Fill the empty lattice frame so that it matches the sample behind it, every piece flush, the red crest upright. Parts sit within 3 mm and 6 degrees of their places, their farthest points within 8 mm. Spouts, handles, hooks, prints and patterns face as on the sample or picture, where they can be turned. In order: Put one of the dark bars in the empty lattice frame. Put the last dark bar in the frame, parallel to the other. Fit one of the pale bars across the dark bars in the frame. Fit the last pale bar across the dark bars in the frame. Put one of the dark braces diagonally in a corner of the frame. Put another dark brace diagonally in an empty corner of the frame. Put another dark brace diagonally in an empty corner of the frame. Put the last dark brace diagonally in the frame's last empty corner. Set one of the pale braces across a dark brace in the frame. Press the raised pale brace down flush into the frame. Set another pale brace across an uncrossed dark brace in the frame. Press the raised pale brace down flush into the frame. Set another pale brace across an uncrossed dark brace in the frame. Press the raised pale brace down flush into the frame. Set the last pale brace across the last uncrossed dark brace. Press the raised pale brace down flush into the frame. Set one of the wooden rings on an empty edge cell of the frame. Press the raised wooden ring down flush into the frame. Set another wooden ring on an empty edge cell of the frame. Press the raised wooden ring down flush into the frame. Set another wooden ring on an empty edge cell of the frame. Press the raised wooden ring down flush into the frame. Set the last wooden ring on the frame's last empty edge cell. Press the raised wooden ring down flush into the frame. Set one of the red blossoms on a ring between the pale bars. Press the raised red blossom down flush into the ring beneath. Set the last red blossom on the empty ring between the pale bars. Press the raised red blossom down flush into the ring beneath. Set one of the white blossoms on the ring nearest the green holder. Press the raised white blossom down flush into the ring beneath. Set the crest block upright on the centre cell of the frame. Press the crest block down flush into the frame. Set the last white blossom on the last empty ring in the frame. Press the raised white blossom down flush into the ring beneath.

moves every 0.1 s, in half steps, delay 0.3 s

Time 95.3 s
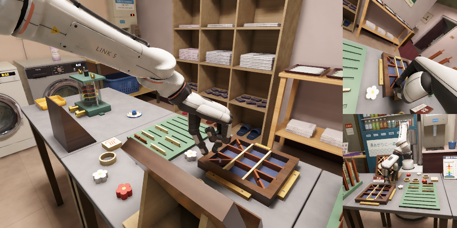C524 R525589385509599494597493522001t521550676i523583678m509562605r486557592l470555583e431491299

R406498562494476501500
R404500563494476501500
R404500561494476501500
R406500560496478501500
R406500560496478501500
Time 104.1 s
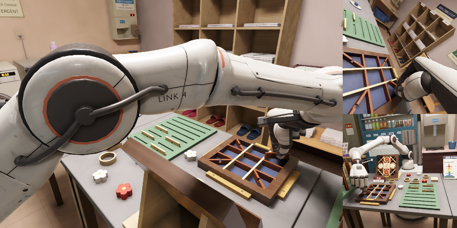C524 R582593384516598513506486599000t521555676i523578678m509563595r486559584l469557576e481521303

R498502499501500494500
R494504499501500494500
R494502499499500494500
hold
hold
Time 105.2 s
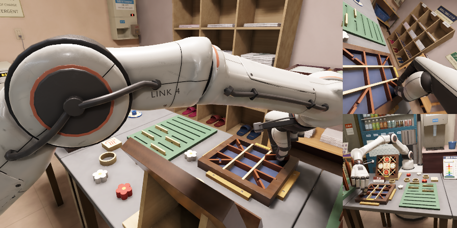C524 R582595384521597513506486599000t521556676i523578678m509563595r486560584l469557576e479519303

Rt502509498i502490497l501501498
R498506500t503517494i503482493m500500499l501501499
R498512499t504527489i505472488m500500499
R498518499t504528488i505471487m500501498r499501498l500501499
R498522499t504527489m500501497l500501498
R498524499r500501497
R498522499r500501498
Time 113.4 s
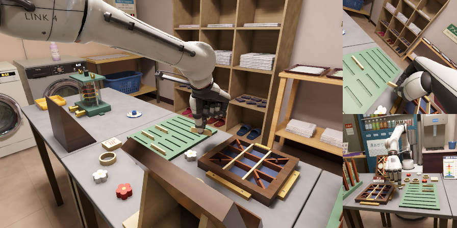C524 R530586411499600504547497588000t522555676i523577678m509564589r486561579l469559572e445497307

R584500483506468501500
R573502486504472501500
R559512490502478501500
R541522492502486501500
R519526495
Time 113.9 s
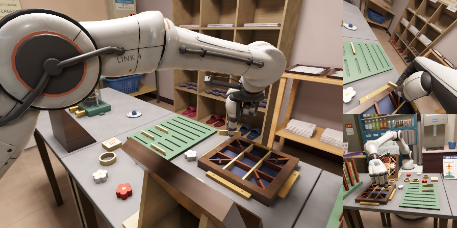C524 R554586407496600507517494598000t522555676i523577678m509564589r486561579l469559572e468513312

R503522497500498500500
R498512499
hold
hold
hold
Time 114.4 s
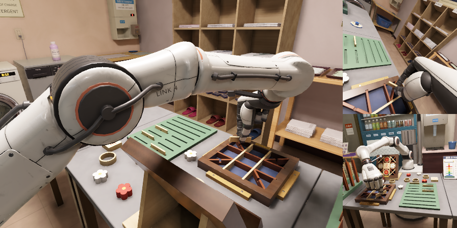C524 R561592406495600507508493599000t522555676i523577678m509564589r486561579l469559572e479526314

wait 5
R498498500
hold
hold
hold
R498498499498502499500
R500498498496504499500
R500498500496504501500
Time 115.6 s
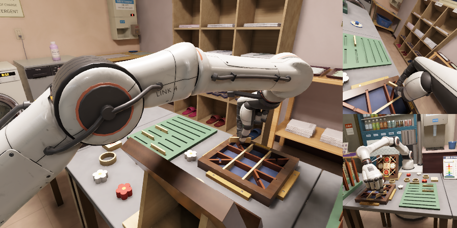C524 R561592406495600507508493599000t522555676i523577678m509564589r486561579l469559572e479526314

R500500500496502501500
R498502500
R498504499498500500500
R498504499
hold
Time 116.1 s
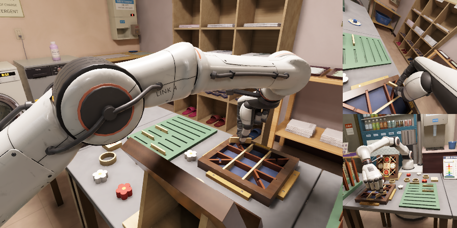C524 R561592406495600504510496599000t522555676i523577678m509564589r486561579l469559572e479526315

R500500500500500498500
R501500498
R500500498501500496500
R498502499501500494500
R496502499501500494500t502510497
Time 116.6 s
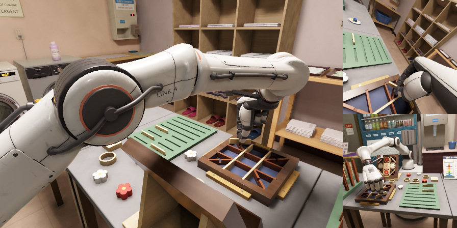C524 R561594406495600503510497599000t522555676i523577678m509564589r486561579l469559572e479526316

R496504499501500494500
hold
hold
hold
hold
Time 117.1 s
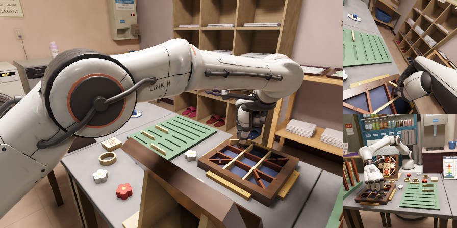C524 R561595406500600504510496599000t522555676i523577678m509564589r486561579l469559572e476523315

hold
R498498499t501505499i500496499
R498496500t501500500i500499500
R498494500t500499500i500501500
R500492498t500499500i500502500
R500486498t500498500i500502500
R500478498i500503500
R498474499t500498500m500499502r500499502l500499502
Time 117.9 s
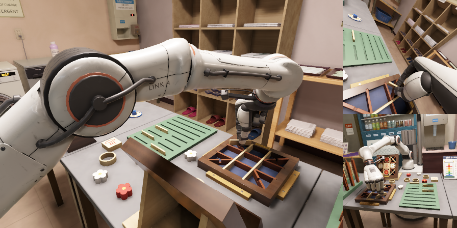C524 R561594406500600503510497599000t521553677i523578678m509564589r486561579l469559572e476523315

R498476499i499503500m500500503r500496504
R498484492494500499500t500499500m500498509r500497508l501497507
R497490486488500501500i499502500m500499506r500499506l501499505
R494498485484500502500m500499510r500500504l502497505
R494502485484500502500m500500508r500500503l501498504
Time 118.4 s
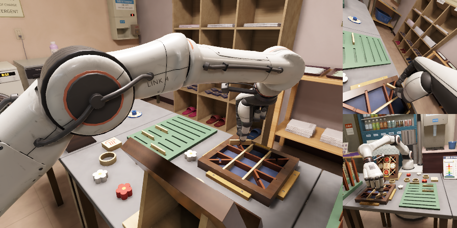C524 R561590406500600504510496599000t521551677i523581678m509563591r486559582l468558574e476522315

R495510489490500500500r500500503
R497514495r500500503l500500503
R498518499r500500503
R498520499m500500501r500500503l500501502
R498524499
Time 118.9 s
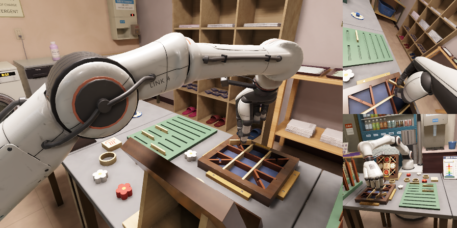C524 R560590402499600492511508599001t521550677i522583678m509562604r486557590l470554582e477524316

R500524498
R499524496
R499520496
R499520496
Ri499503501
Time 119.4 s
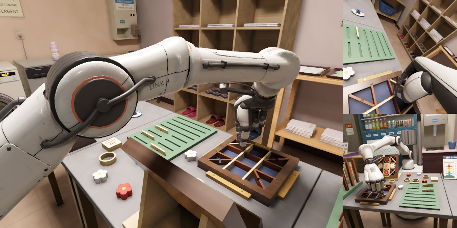C524 R560595402499600492510508599001t521550677i522583678m509562605r486557593l469555584e477524317

hold
Ri499505502
hold
Ri499506502
R499520494
Ri499507502
R499518494
R499510494i499508502
R499498494i499508502
R499488496i499508502
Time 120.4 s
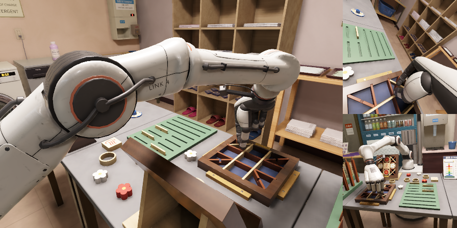C524 R560595402499600493510507599000t521550677i523581678m509562605r486557593l469555584e476524316

R494476499
R471468499500508500500i500498499
R444468499502516500500i500495499
R421480499504524499500i500495499
R411492499504528499500
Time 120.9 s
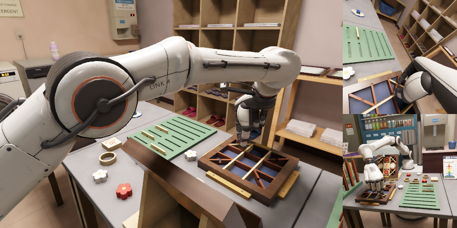C524 R560593402499600492510508599004t521550677i522589680m509562606r486557594l469555584e476524316

R403498499502530500500i500499499
R393498500501532498500
R388498499501532498500
R384498498504532499500
R395500499504530499500
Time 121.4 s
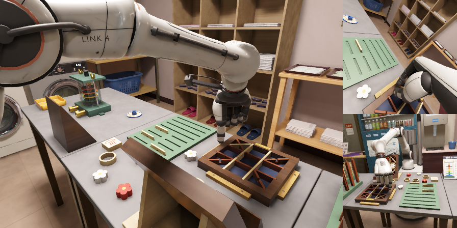C524 R540589402498600495532505594001t521550677i522583678m509562606r486557594l469555584e456503309

R403500499502528500500
R409500500500528500500
R413498499500528500500
R413500499500526500500
R424506500500522500500
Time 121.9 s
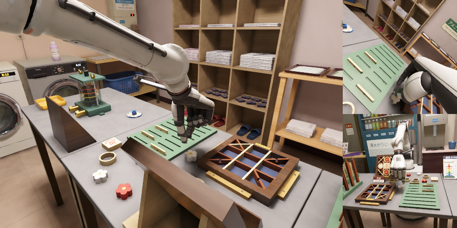C524 R509589403499600500561500580001t521550677i522583678m509562606r486557594l469555584e430490296

R442514500500518500500
R467520498500512500500
R487522499
R498518499
hold
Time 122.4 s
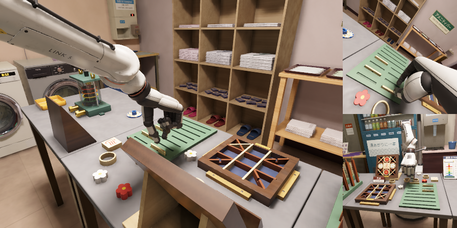C524 R490590403501600502575498566001t521550677i522583678m509562606r486557594l469555584e423488291

hold
hold
R500498498
hold
hold
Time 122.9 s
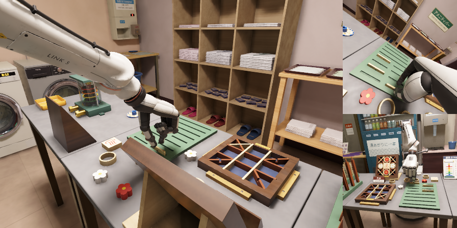C524 R489594403501600501576499565001t521550677i522583678m509562606r486557594l469555584e423489292

R502506500
R502512500
R500518498
R500516498t500503500i500498500
R500516498t500505500i500496501
R500514498t500505500
Rt500505500i501494500
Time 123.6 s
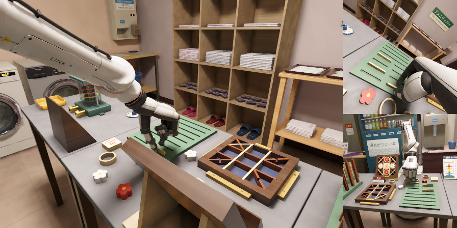C524 R489597403501600501576499565000t521551677i522582678m509562606r486557594l469555584e424489294

Rt500501499i501494499
Rt500504498i501494498m500500499r500500499
Rt501508497i502491497m500500495r500500496l501501497
Rt501512496i502490496l501501496
Rt501511497m500500495r500500496
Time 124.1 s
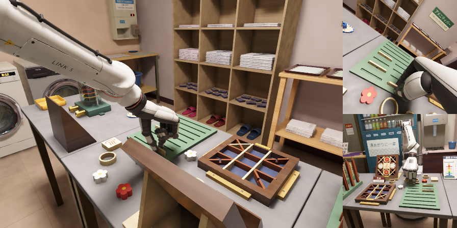C524 R489599403501600502576498565000t521554677i523578679m509562605r486557593l469555584e424489295

Rm500500496r500500496l501501496
Rm500500496r500500496
R500498498m500500496r500501496l501501497
R500488498m500500496r500501496l500501497
R501474498m500500496r500501496l500501497
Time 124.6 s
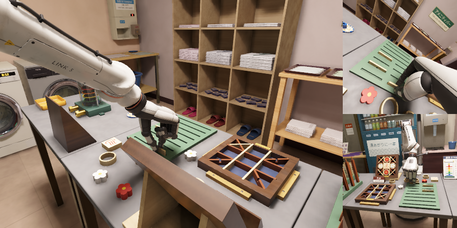C524 R489599403501600501576498565000t522555676i523578678m509562598r486557587l470557579e424489295

R507450496500502500500m500500496r499501496l500501497
R517434492500506500500m500500496l500501497
R543444481502520500500m500501497r499502498
R571470470504532499500
R585490467504538499500
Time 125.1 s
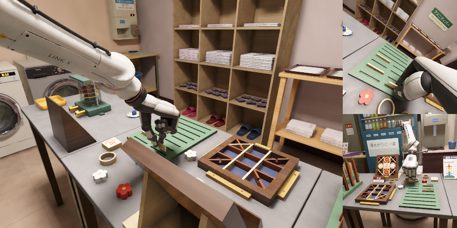C524 R490592403501600502577498564000t522556676i524578678m509562592r486559581l470558574e423489293

R584498465502538500500m500501499r500502499
R584500465501538498500
R584500465503538495500
R586500466503540495500
R585500467503540495500
